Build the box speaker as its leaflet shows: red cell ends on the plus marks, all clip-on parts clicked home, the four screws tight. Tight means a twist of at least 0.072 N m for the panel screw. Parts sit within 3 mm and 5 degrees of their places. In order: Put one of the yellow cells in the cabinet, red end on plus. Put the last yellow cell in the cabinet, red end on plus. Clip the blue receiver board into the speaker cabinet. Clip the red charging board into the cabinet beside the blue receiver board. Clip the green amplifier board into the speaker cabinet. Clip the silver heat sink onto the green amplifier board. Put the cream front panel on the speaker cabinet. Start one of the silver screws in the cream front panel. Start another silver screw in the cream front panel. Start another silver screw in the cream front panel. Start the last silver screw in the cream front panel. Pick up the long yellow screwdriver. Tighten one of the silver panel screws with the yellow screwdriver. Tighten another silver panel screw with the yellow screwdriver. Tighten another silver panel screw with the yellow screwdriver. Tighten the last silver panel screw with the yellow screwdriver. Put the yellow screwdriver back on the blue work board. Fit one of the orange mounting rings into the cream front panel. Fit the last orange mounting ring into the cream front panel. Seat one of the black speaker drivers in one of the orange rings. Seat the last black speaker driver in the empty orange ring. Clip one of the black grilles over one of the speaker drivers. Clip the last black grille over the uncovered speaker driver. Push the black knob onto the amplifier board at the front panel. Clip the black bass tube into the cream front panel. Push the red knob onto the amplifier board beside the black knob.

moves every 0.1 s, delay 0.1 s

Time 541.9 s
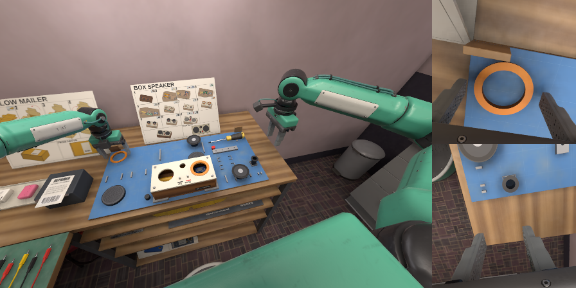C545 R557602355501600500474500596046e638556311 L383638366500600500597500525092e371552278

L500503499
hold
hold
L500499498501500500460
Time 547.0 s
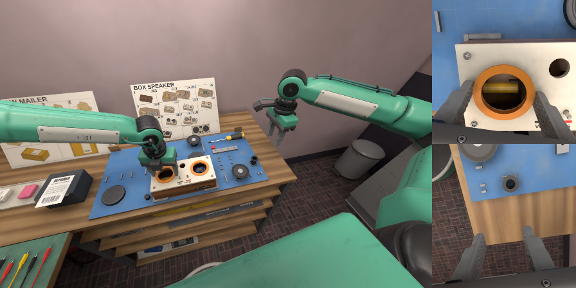C545 R557602355501600500474500596046e638556311 L453623329498600503600502505075e382530283

L499502500
L500501500499500500500
hold
L499501499
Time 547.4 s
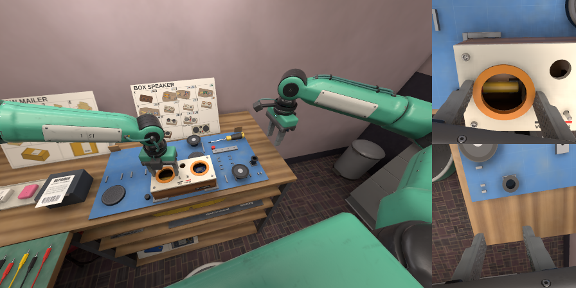C545 R557602355501600500474500596046e638556311 L453623330499600500600501505075e382531284

hold
hold
L499500499
L499499499500500501511
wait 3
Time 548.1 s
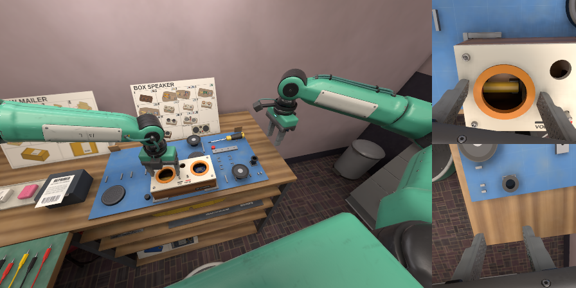C545 R557602355501600500474500596046e638556311 L453623330498600500600502505086e382531284

L499498499
L499494499
L500488500
L502482507
L505481517500500499504
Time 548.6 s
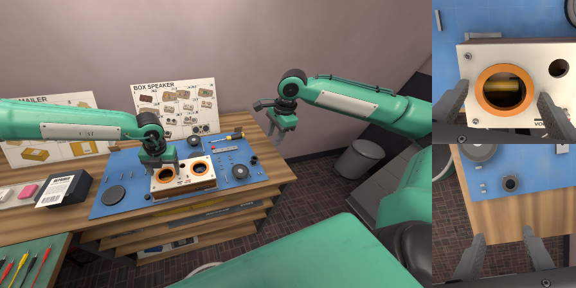C545 R557602355501600500474500596046e638556311 L453621330498600500600502505086e382529283

L511490531500501499500
L515501544e528510523
L517507551500502500500
L517507553
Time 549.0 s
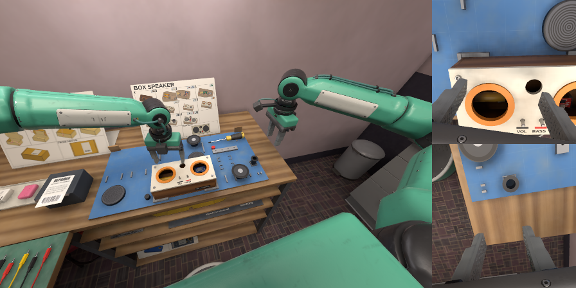C545 R557602355501600500474500596046e638556311 L457617343499600500600501504090e389530289

L517507553501502499500
L517508553
L517510552501502499500
L517512551
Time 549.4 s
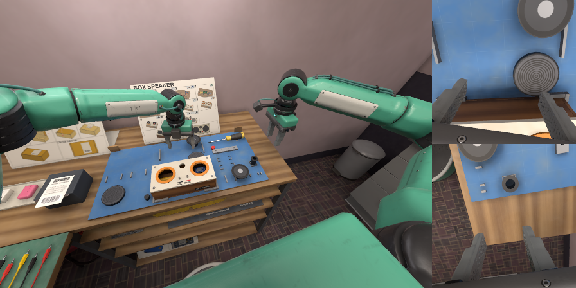C545 R557602355501600500474500596046e638556311 L464620366499600499600501502090e405539299

L515511545502501500500
L512509537502501500500
L508506525
L504504514501501500500
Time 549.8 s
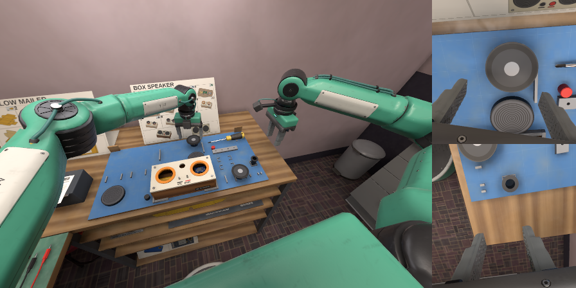C545 R557603355501600500474500596046e637556310 L470625385500600500600500500090e424551306

L501501506
hold
hold
hold
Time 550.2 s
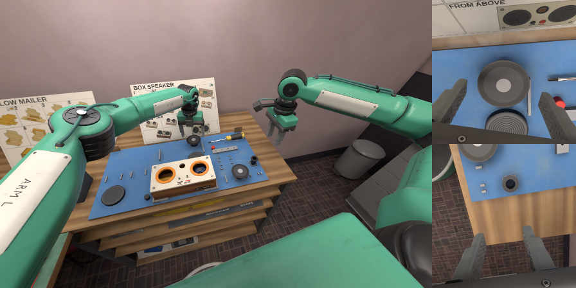C545 R557602355501600500474500596046e638556311 L472626390500600500600500499090e430554307

L500502498
L500506498
L499511498
L499514497
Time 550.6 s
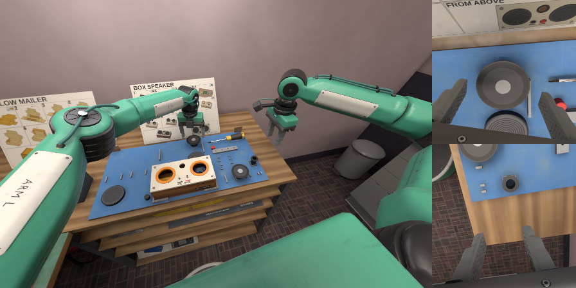C545 R557602355501600500474500596046e637556311 L472629390500600500600500499090e430556307

L499511497
L499507498
hold
hold
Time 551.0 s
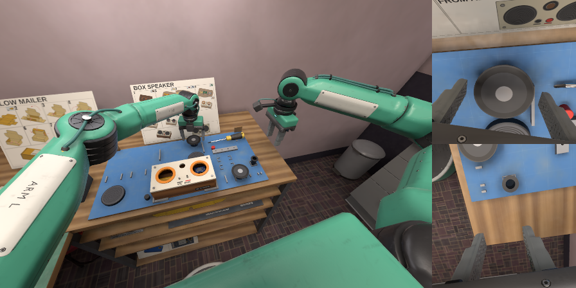C545 R557602355501600500474500596046e638556311 L472633389500600500600500499090e430558307

L499499498500500500460
L499499498500500500460
L499499498500500500460
L500499499501500500490
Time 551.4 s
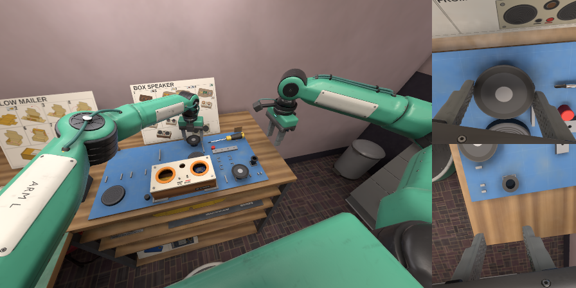C545 R557602355501600500474500596046e638556311 L472633389500600500600500499073e430558307

L500499499501500500490
L499499498500499500490
hold
L499499498500500500500
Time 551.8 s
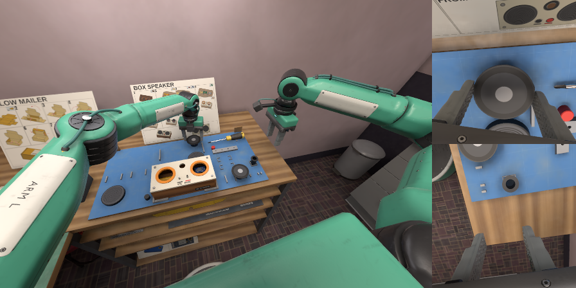C545 R557602355501600500474500596046e638556311 L472633389500600501600500499073e430558307

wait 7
L499493498
L499485497
L498473497
L497465493
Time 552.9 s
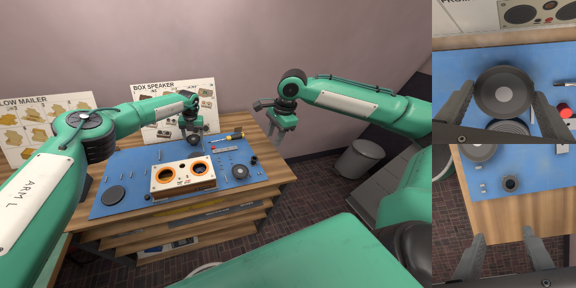C545 R557603355501600500474500596046e638556310 L472631389500600500600500499073e429556307

L493467479
L488473463e460469489
L484479451e452468483
L482481445e452470479
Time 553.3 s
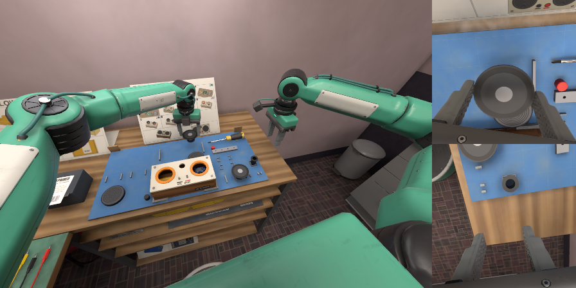C545 R557603355501600500474500596046e637556310 L469618381499600501600501499073e417544304

L481485442e454473476
L481488441
L481490441
L481491442
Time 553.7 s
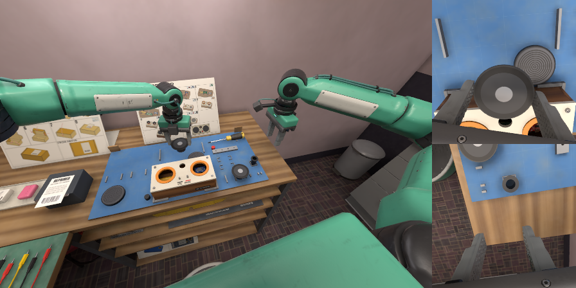C545 R557603355501600500474500596046e638556311 L461612355500600501600500499073e393530291

L482492444
L484495449
L488507463
L492519476
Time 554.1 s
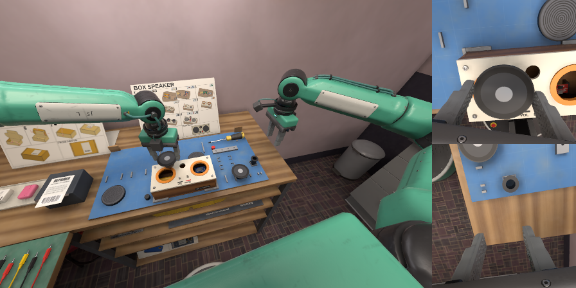C545 R557602355501600500474500596046e638556311 L454609333500600501600500499073e381526281

L496521489
L499515496
L499507498
hold
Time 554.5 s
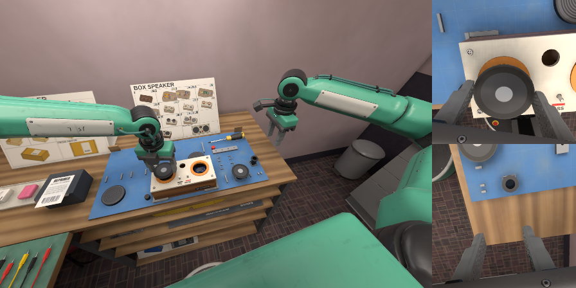C545 R557603355501600500474500596046e638556311 L453617329500600500600500499073e380529281

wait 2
L500499499
hold
L500499499
L500499500
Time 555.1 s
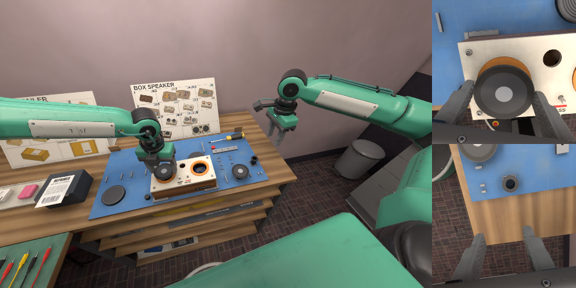C545 R557603355501600500474500596046e638556311 L453617329500600501600500499073e380529281

hold
L500499499
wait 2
L499500499
L499502499
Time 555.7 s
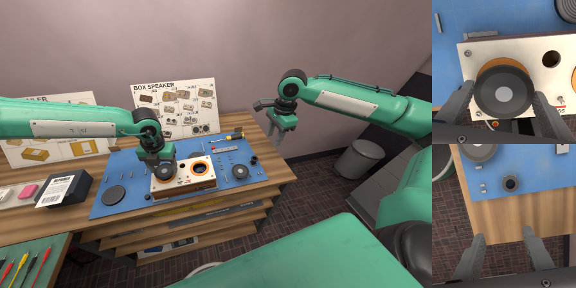C545 R557603355501600500474500596046e638556311 L453618329500600501600500499073e380529282

L499504499
L499505499
L499505499
L499504499500500500500e502501502
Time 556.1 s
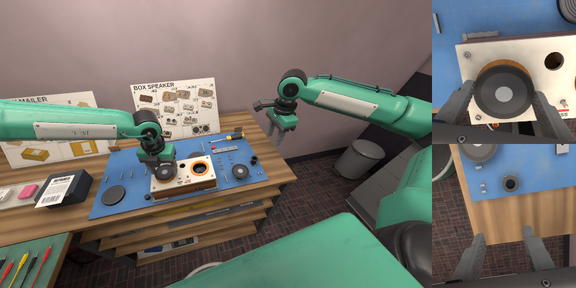C545 R557603355501600500474500596046e638556311 L453620329500600500600500499073e380530282

L500504499e503502503
L500504498e502504503
L499505498e501504502
L499504499e501503502
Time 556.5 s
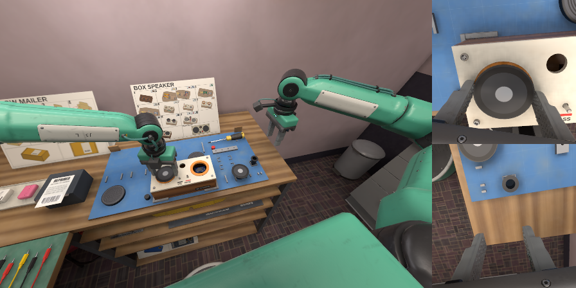C545 R557602355501600500474500596046e638556311 L453623329500600500600500499073e381531283

L499502499e501503502
L499499499
hold
hold
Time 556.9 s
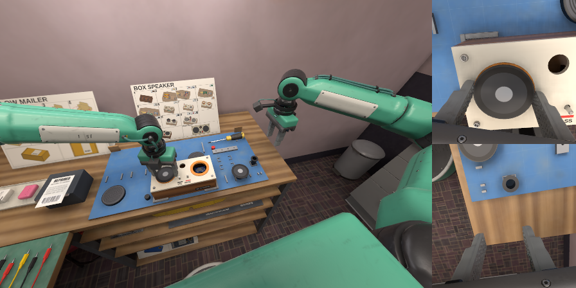C545 R557603355501600500474500596046e638556311 L453623329500600500600500499073e381531283

L500499498
hold
hold
L500499499500500500511
hold
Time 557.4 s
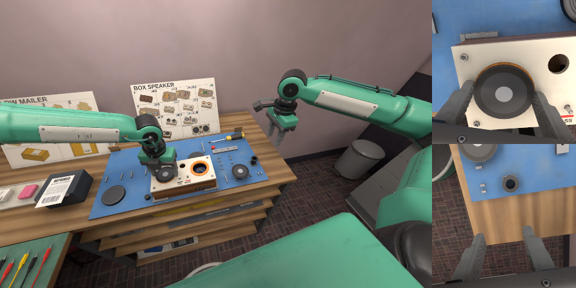C545 R557603355501600500474500596046e638556311 L453623329500600500600500499073e381531283

hold
hold
R498500498500500500540 L499498499
R495503497500500500540 L499493499
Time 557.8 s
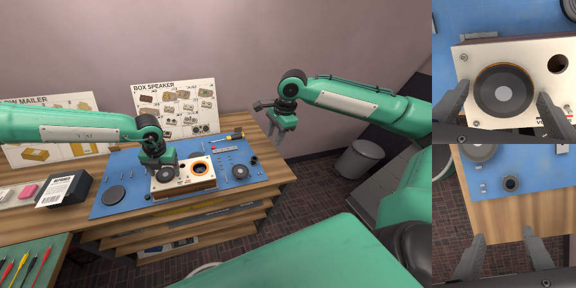C545 R557603355501600500474500596050e638556311 L453623329500600500600500499084e381531283

R490507494500500500540 L496486498
R483513491 L489479496
R475519488 L478477494
R468525484500501500500 L464482491
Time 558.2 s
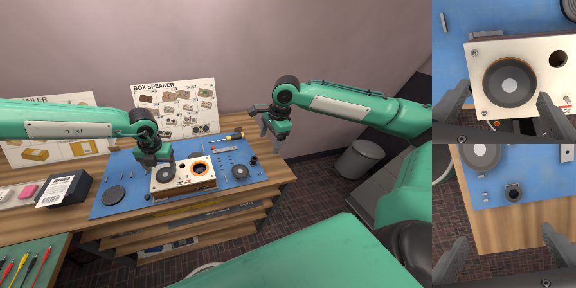C545 R550609352501600500474500596090e634558315 L448615328500600500600500499084e376528278

R464530482 L453487488
R462531481 L448490486e467501462
R465529482 L446489486e470500460
R471524485 L446489486e472502459
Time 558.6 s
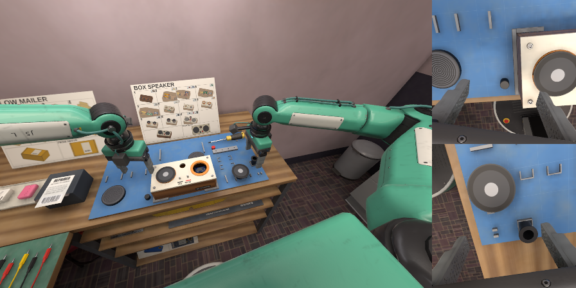C545 R537620345501600500475500597090e628561322 L430611324500600501600500499084e366527266

R477518488500501500500 L446488486e474505459
R485512491 L445489486499500500500e476506459
R491507495 L445489486
L447489486
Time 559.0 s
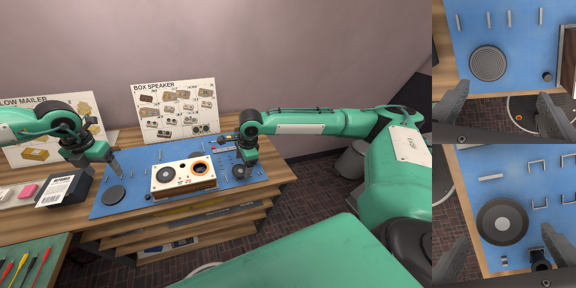C545 R528628341501600500475501597090e619565329 L404606317501600500600499499084e352530242

R499500499 L450489487
L457490489
L466492492e494503480
L477494495
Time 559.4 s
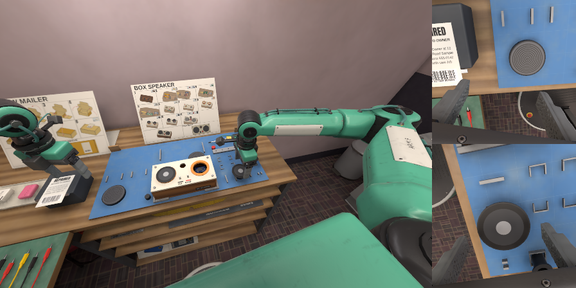C545 R528628341501600500475501597090e619565329 L387602313501600500600499499084e348533231

L488497496
hold
L499499499
hold
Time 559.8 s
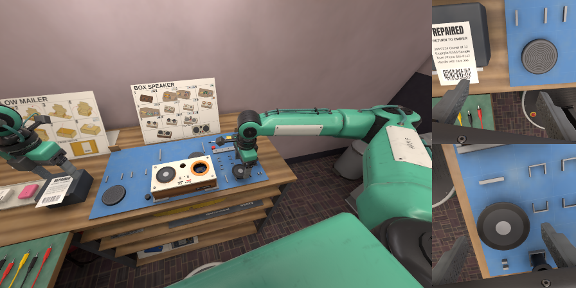C545 R528628341501600500475501597090e619565329 L382602312500600500600500499084e347534226

hold
hold
hold
L502498500
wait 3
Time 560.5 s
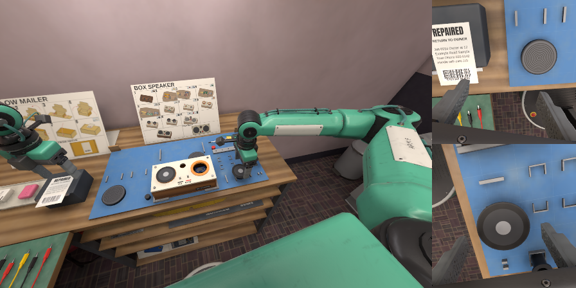C545 R528628341501600500475501597090e619565329 L382601312500600500600500499084e347534227

R501502499
R501505499
R500510499501500501500
R500513499
R501511499
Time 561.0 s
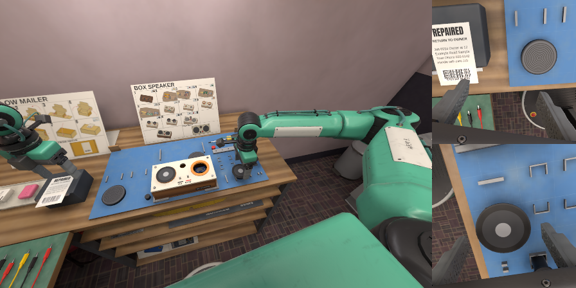C545 R528632341500600500475500597090e619567329 L382601312500600500600500499084e347534227

R500507499
R500503498
hold
hold
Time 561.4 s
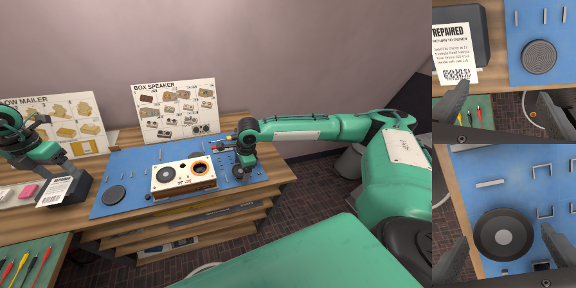C545 R528634340500600500475500597090e619568329 L382601312500600500600500499084e347534227

R501499500500500500460
R501499500500500500460
R500499499500500500460
R500499499500500500490e500498501
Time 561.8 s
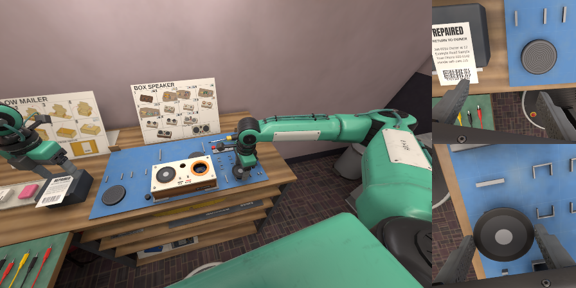C545 R528634341500600500475500597073e619568329 L382601312500600500600500499084e347534227

R500499499500500500490e500498501
R500499499500500500490e500498501
hold
hold
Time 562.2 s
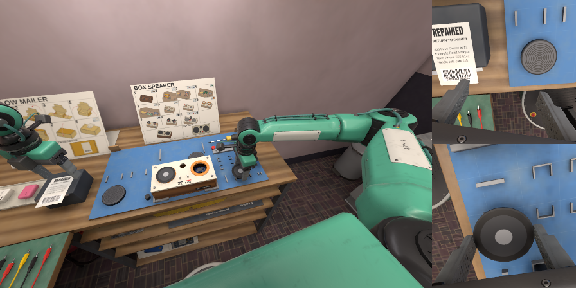C545 R528634341500600500475500597072e619567329 L382601312500600500600500499084e347534227

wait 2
R500495499
R500488499
R497478499
R492470498
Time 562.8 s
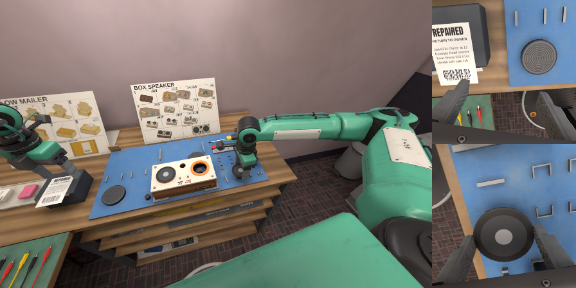C545 R528632340500600500475500597072e619566329 L382601312500600500600500499084e347534227

R482465497
R472464497
R462469497e463486523 Le500500501
R455476496e454488525
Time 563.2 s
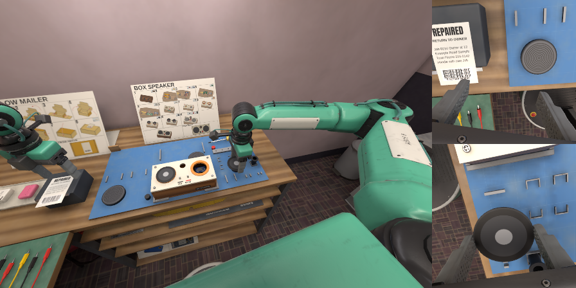C545 R520619340500600500475500597072e613562334 L382601312500600500600500499084e347534227

R450483495e449491524 Le501497503
R448489494e448493521
R451493495
R458495496
